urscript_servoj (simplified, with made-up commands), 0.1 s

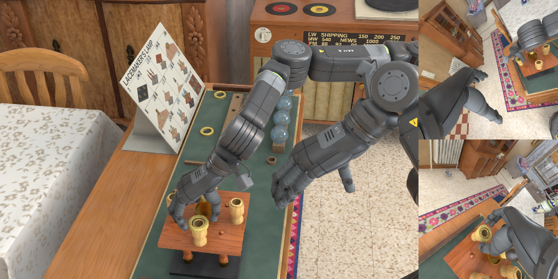R joints 97 2 -94 68 65 -70 64, 583 87 208, 0 0 -100, 99 13 0, 50, tips 15 15 125, 24 79 125, 7 79 125, -10 40 63, -22 40 56. L joints 115 58 -67 116 90 -105 57, 380 246 432, 0 0 -100, -100 0 0, 96, tips 15 12 123, 21 -106 124, 4 -106 125, -13 -107 122, -28 -104 102. Torso joints 363. Base. Camera 545 818 994, 0 -79 -61, -100 4 -6
right: servoj([1.6872, 0.0280, -1.6451, 1.1808, 1.1311, -1.2260, 1.1241])
right: rq_move(123)
right: set_thumb([0.015, 0.015, 0.125])
right: set_index([0.024, 0.079, 0.125])
right: set_middle([0.007, 0.079, 0.125])
right: set_ring([-0.010, 0.040, 0.063])
right: set_little([-0.022, 0.040, 0.056])
left: servoj([2.0154, 1.0201, -1.1638, 2.0321, 1.5741, -1.8246, 0.9904])
left: rq_move(0)
left: set_thumb([0.015, 0.012, 0.123])
left: set_index([0.021, -0.106, 0.124])
left: set_middle([0.004, -0.106, 0.125])
left: set_ring([-0.013, -0.107, 0.122])
left: set_little([-0.028, -0.104, 0.102])
set_torso([0.363])
set_base([0.000, 0.000, 0.0000])

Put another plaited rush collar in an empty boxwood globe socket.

right: servoj([1.6906, 0.0284, -1.6425, 1.1811, 1.1340, -1.2293, 1.1220])
right: set_thumb([0.015, 0.015, 0.124])
right: set_middle([0.006, 0.079, 0.125])
right: set_ring([-0.010, 0.040, 0.065])
right: set_little([-0.021, 0.039, 0.059])
set_base([0.000, 0.000, -0.0002])
